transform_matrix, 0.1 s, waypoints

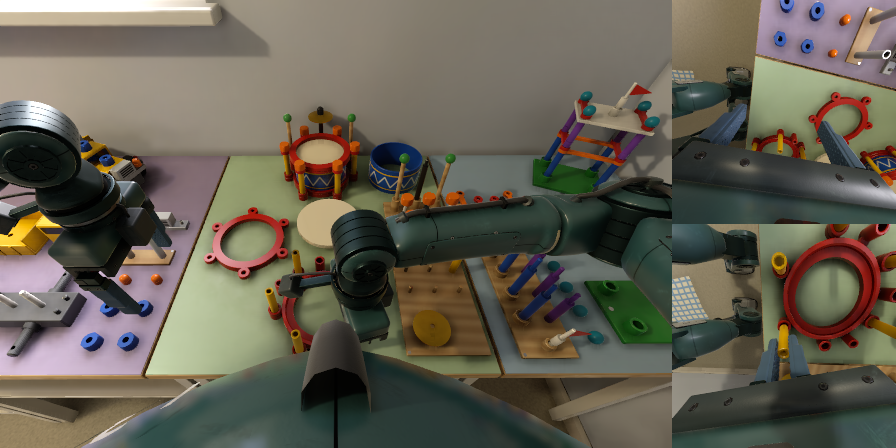R 302 -29 86, 0 0 -100, 96 27 0, 14. L 343 269 185, 1 -1 -100, 100 0 1, 100. Base. Head 0 48. Camera 108 0 545, 67 0 -74, 0 -100 0
right matrix: -0.265 0.964 -0.002 0.302 0.964 0.265 -0.003 -0.029 -0.002 -0.003 -1.000 0.086; gripper: 0.014
left matrix: 0.001 1.000 0.013 0.343 1.000 -0.001 -0.007 0.269 -0.007 0.013 -1.000 0.185; gripper: 0.100
base: 0.000 0.000 0.000
head: 0.000 0.838

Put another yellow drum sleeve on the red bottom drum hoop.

right matrix: -0.261 0.965 -0.002 0.302 0.965 0.261 0.001 -0.029 0.002 -0.002 -1.000 0.080; gripper: 0.008
base: 0.000 0.000 0.001
